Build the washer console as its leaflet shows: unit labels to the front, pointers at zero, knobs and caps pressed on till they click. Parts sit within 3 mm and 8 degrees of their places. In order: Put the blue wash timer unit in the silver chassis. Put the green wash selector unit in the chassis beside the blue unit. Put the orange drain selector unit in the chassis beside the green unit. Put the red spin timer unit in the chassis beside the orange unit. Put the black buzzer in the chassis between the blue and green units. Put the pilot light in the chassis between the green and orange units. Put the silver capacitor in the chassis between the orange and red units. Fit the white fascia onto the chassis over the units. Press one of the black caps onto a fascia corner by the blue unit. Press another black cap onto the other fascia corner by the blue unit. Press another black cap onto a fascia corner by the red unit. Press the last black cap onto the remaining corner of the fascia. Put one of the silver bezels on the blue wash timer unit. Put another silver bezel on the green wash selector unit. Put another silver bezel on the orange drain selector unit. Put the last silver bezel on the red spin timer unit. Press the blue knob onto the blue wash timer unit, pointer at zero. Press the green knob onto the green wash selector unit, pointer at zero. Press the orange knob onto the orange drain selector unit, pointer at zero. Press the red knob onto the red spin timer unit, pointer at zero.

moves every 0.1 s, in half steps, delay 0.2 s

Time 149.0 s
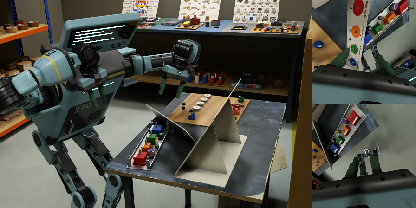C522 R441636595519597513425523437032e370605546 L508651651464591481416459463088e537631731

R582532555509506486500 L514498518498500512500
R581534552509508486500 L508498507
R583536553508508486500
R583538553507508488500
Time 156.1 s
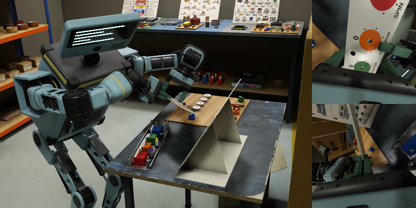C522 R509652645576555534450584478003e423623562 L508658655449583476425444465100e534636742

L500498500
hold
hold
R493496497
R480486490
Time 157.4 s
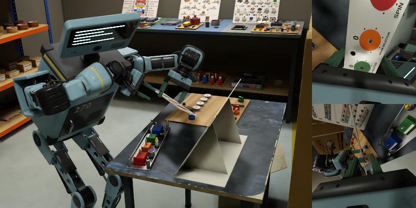C522 R487641632571563533444578471033e403611552 L506659652452585479421447468100e536636737

R411482440485490522540e420484485 L472508449502522479500e507486415
R412484439483488523540e423486488 L473510447502522479500e504484418
R412486439483488523540e428494492 L473512447502524479500e497486418
R415486437484490524540e432498493 L473514447502524479500
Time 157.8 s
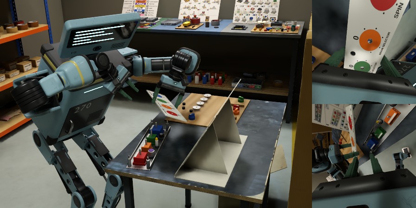C522 R468637620557576530435564459040e385607547 L501660641462592488410461483100e538635719

R415486436484490524540e433500496 L473514447500524478500
R414488435484490524500 L474516450500524478500
R414490435485490522500 L474518450502522479500
R414490433485492522500 L474520450502522477500
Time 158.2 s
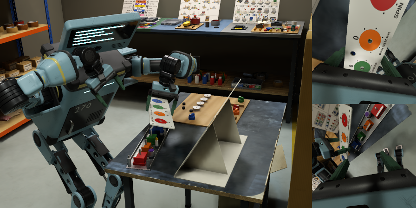C522 R450633606542588523430547447098e370606546 L495663630476597495403476499100e537632701

R415490431484492524500e443506504 L476522450502524477500
R414492433484490524500e444506506 L476526450502524479500
R414494433484490524500e446510507 L477532453500518483500
R414494433484490524500e448512508 L478540457499510491500
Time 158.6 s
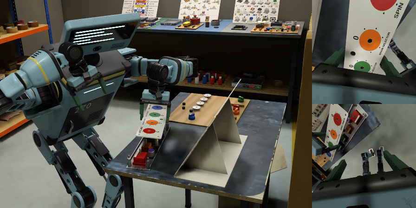C522 R431631592526595515427529438109e356609546 L489668619492600499402492517100e532630684

R418494434485492522500 L482540468499504497500
R422496440486492520500 L491532484
R437498452489492517500e464510510 L496520494
R456498468493496512500e469494514
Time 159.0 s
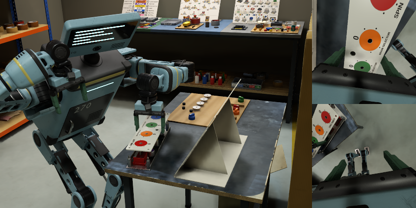C522 R413630577509599505429511431109e345611547 L485676609500600500403500525100e527632674

R477498483495498507500e479490511
R492500493
R499502497499500502500
hold
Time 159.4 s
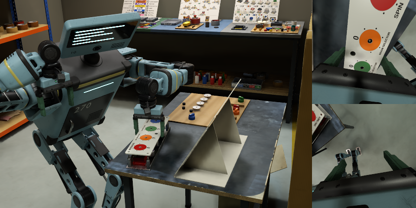C522 R403630570501600500431500428109e338612550 L484679609500600500403500526100e527633673

hold
hold
L500502500
L500506500
L499508502
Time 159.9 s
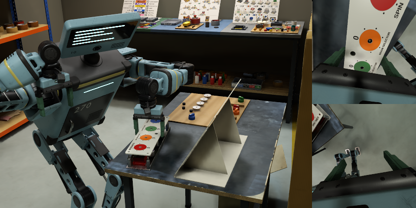C522 R402630570500600500431500428109e338612550 L484679609500600500403500526100e527633673

L499508502
L500508500
L498510499
L498510499
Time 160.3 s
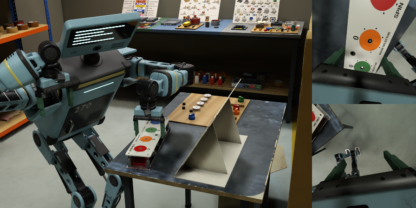C522 R402630570500600500431500428109e338612550 L484681609500600500403500525100e527634673

L500508500
L500508500
L500510500
L500510500
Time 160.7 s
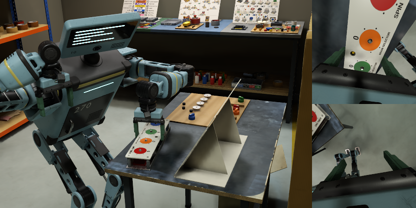C522 R402630570500600500431500428109e338612550 L484683609500600500403500526100e527635673

L500508500
L500506500
L500504500
hold
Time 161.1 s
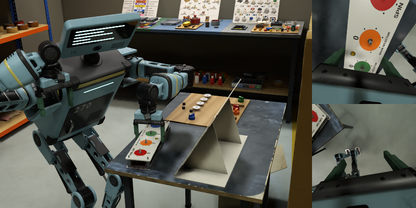C522 R403630570500600500431500428109e338612550 L484685609500600499403500526100e527637673

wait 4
L499504502
hold
hold
L500500500500500500500
hold
hold
hold
L500500500500500500510
hold
hold
hold
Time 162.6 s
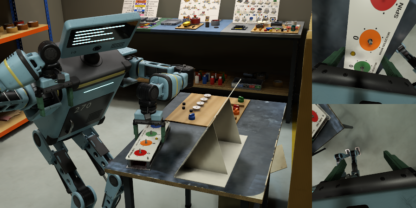C522 R402630570500600500431500428109e338612550 L484685609499600499403500526109e527637673

L500494500
L501478503
L505460515501496498500
L515444538501490498500
L526440561500484500500
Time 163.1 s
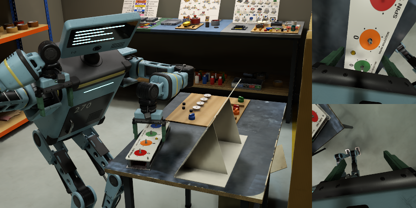C522 R402630570500600500431500428109e338612550 L484683609499600499403500526110e527636674

L535454582502478501500
L539470590502476501460
L539482594500474500460
L538490596500474500460e527492604
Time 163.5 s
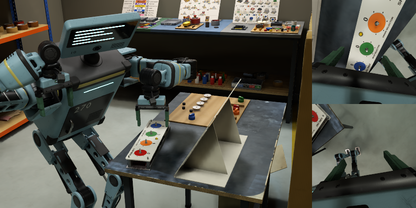C522 R402630570500600500431500428109e338612550 L489672621500600499401500515110e532630684

L540496597502474501460
L540500597502474501460
R500500500 L540504597502474501469
L539506599502474501500
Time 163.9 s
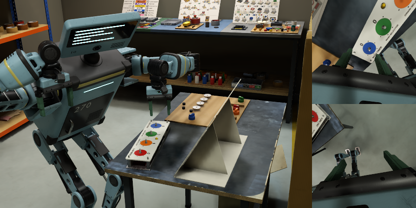C522 R402630570500600500431500428109e338612550 L498669642500600499400500495059e538629706

L540510597502474501500
L540512597500474500500
L539512594500476500500
L538514596502476501500
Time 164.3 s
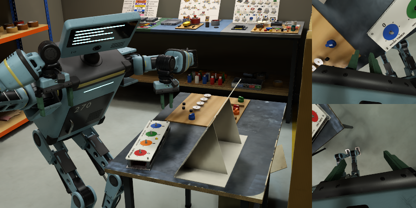C522 R402630570500600500431500428109e338612550 L506670663500600499403500476028e537631732

L539516594502474501500
L539516594500474500500
L539518594501476498500
L539520594503476499500
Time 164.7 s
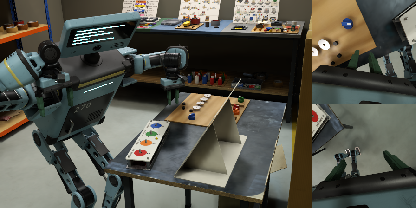C522 R402630570500600500431500428109e338612550 L515674684500600499409499458028e527632759

L539520594502474501500e419498583
L538522592500474500500
L534522584500478500500
L529520571500482500500
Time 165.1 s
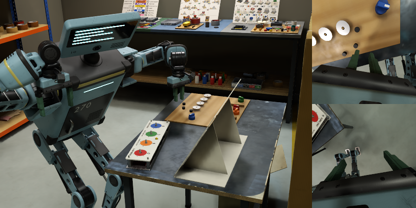C522 R402630570500600500431500428109e338612550 L523678704500600500419500441028e509631780

L518516548500488500500
L511510528501492498500
hold
L502502501
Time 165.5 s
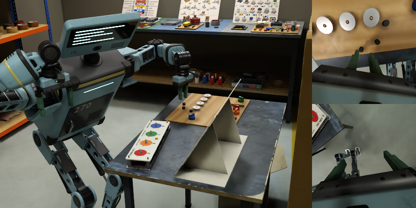C522 R402630570500600499431500428109e338612550 L529682719499600499428499431028e496630789

hold
L500500500
hold
hold
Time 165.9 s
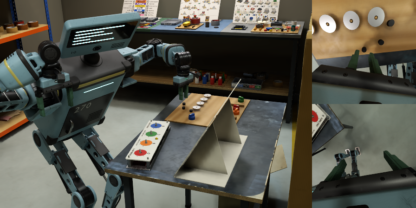C522 R402630570500600500431500428109e338612550 L530683720500600499429500430028e495630789

L501498498
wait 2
L500516500
L500534500
L500538500
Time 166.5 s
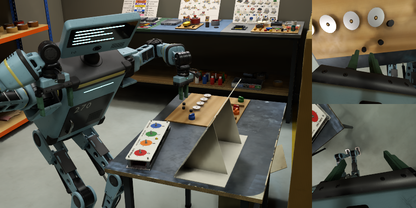C522 R402630570500600500431500428109e338612550 L530682720500600499429500430028e495630789

L500530500e503506497
L500516500
hold
hold
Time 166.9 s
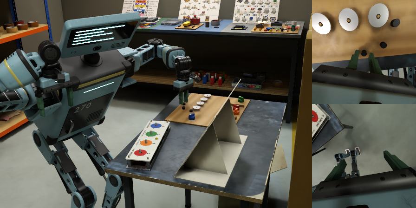C522 R402630570500600499431500428109e338612550 L530689720500600499429500430028e495630789

L500500500500500500472
hold
hold
hold
L501498498
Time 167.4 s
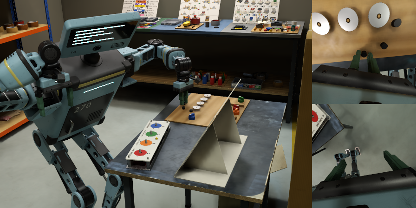C522 R402630570500600500431500428109e338612550 L530690720500600499429500430015e495630789

L497486490
L490474477
L476470450
L463472424
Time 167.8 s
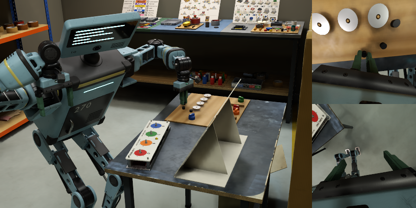C522 R402630570500600500431500428109e338612550 L530689719500600499429500430015e496630789

L456474408
L454478407
L450480408
L447482409
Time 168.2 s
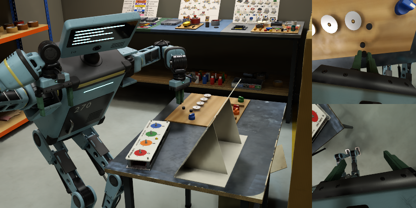C522 R402630570500600499431500428109e338612550 L523683705501600500429500430015e508631781

L446482411
L443484414e568502389
L441484413e559490379
L438484414
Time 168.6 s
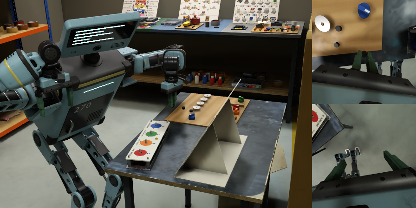C522 R402630570500600499431499428109e338612550 L512678685500600500429500430015e526633760

L438486416
L437490418
L439490423e513492376
L444494434e504490394
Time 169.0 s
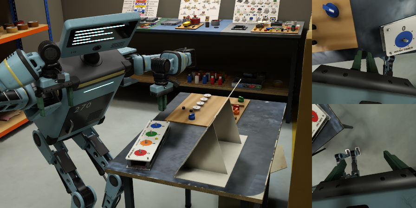C522 R402630570500600499431500428109e338611550 L498675667500600500429500430015e537632733

L461502455e497494428
L480508475
L493506491
hold
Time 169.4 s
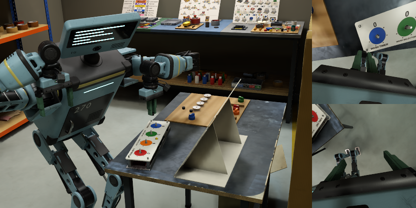C522 R402630570500600500431500428109e338612550 L487674653500600500429500430015e538630710

hold
L499502502
L499504502
L500506500
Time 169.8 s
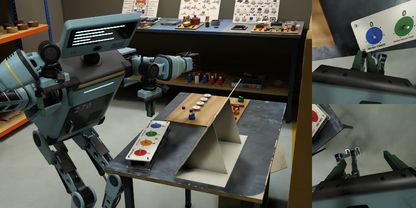C522 R402630570500600499431500428109e338612550 L486675652500600499429499430015e538631708

L500508500
L500510500
L500510500
L500510500
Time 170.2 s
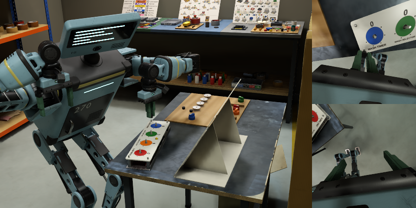C522 R402630570500600500431500428109e338612550 L486676652500600500429500430015e538631708

L500508500
L500508500
L500510500
L500510500
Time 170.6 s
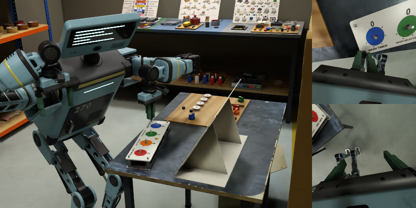C522 R402630570500600500431500428109e338612550 L486678652500600500429500430015e538633708

L500510500
L500510500
L500512500
L500510500
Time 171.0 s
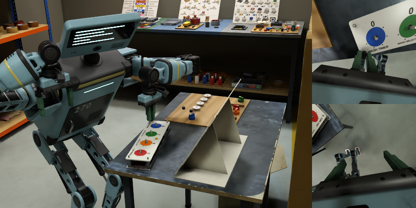C522 R402630570500600500431500428109e338612550 L486681652500600500429499430015e538634708

L500514500
L500514500
hold
L500512500
L500508500
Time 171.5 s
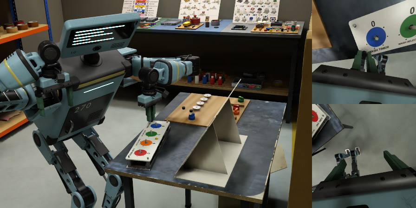C522 R402630570500600499431500428109e338612550 L486681652500600499429500430015e538635708

L500504500
L500498500
L500496500
hold
hold
L500500500
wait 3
L500500500500500500510
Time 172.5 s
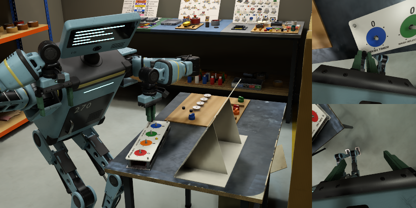C522 R402630570500600499431500428109e338612550 L486681652500600499429499430015e538635708

L500500500500500500509
hold
hold
L501494503500500500504
L505478504
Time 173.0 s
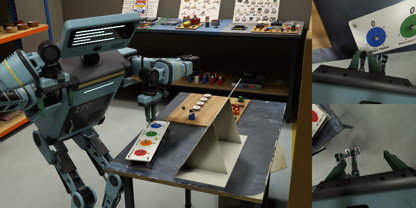C522 R402630570500600500431500428109e338612550 L486681652500600499429499430024e538635708

L518470515500498500500
L542482542500494500500
L565496565500494500500
L571504577502494501500
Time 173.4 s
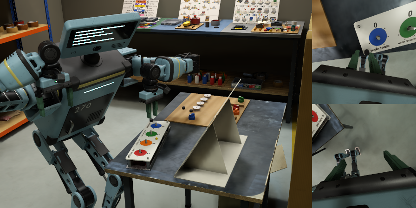C522 R402630570500600500431500428109e338612550 L489677654500600499429499429028e538633711

L569506578502492501500
L567506577500492500500
L566508581500492500500
L563508582500492500500
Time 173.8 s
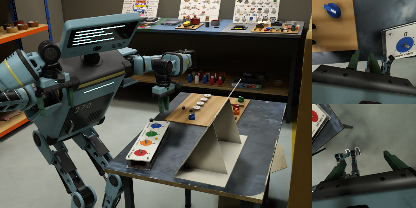C522 R402630570500600500431500428109e338612550 L504677671499600499434499425028e536634737

L560508583501492498500
L558510582501494498500
L554512583503494499500
L551512579502494501500
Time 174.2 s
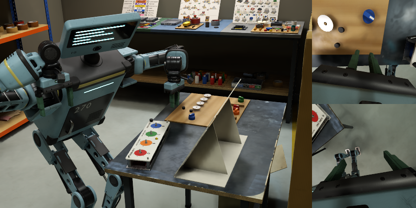C522 R402630570500600500431500428109e338612550 L517679688500600499438499422028e524634763

L541512567500494500500e447494555
L525510546e463500535
L514508525501498498500
L507504509
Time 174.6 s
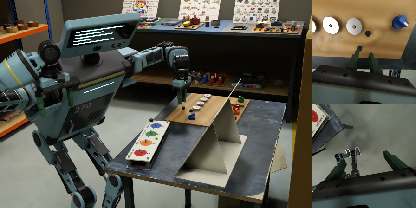C522 R402630570500600500431500428109e338612550 L527682704499600499441499419028e510631778

hold
hold
L498516499
L500534500
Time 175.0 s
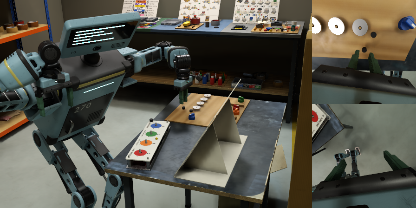C522 R402630570500600500431500428109e338612550 L528683706500600500442500419028e508631781

L500536500
L500528500
L500516500
L500506500
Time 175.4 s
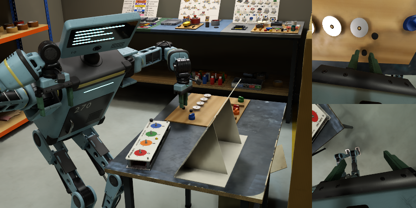C522 R402630570500600500431500428109e338612550 L528689706500600500442500419028e508632781

hold
L500500500500500500472
hold
hold
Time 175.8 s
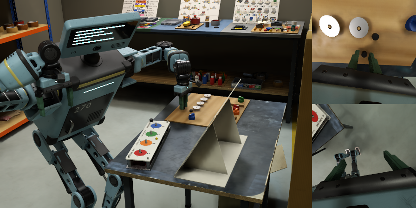C522 R402630570500600500431500428109e338612550 L528690706500600500442500419028e508632781

hold
L499498497
L497488490500498500500
L491478477
L482474452500496500500
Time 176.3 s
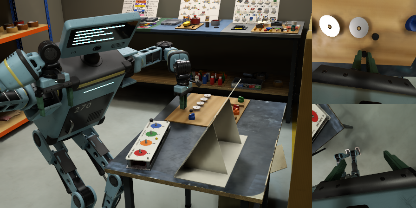C522 R402630570500600500431500428109e338612550 L528690706500600500442500419015e508632780

L472474427500494500500
L466474414500492500500
L463476411500492500500
L465478412500492500500
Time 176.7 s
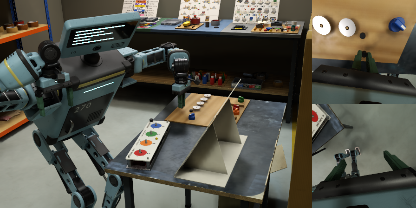C522 R402630570500600499431500428109e338612550 L525685696500600500444500417015e516633773

L464478414499492502500e555500406
L463478413497494501500e547496400
L465480412498494499500e540494395
L463482411500492500500e533492391
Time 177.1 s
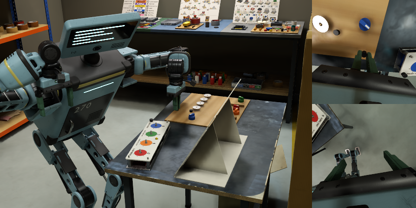C522 R402630570500600499431499428109e338612550 L517680677500600500450500414015e530634753

L464482414500492500500
L467484419500492500500
L470490427499494502500
L481498450497496501500
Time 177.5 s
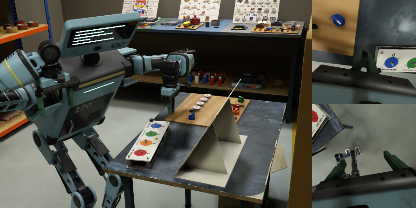C522 R402630570500600499431500428109e338612550 L509675658500600500454500411015e538632729

L490506475498498499500
L497508492
hold
L500500500
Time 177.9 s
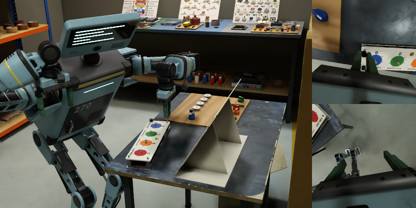C522 R402630570500600499431500427109e338612550 L504675647500600499457499410015e539632715

hold
L500500500
L499502502
L499506502
L500508500
L498510499
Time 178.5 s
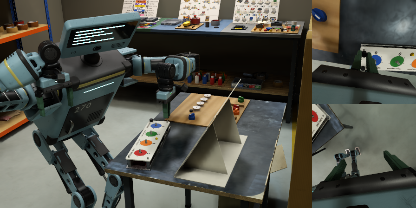C522 R402630570500600500431500428109e338612550 L504675647500600499457499410015e539633715

L498510499
L500510500
L500508500
L500508500
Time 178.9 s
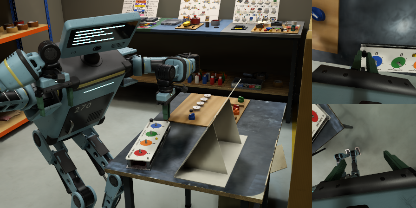C522 R402630570500600500431500428109e338612550 L504677647500600500457499410015e539634715

L500510500
L500510500
L500510500
L500510500
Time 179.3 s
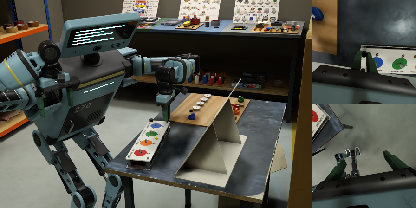C522 R402630570500600500431500428109e338612550 L504679647500600499457499410015e538635715

L500510500
L500510500
L500514500
L500516500
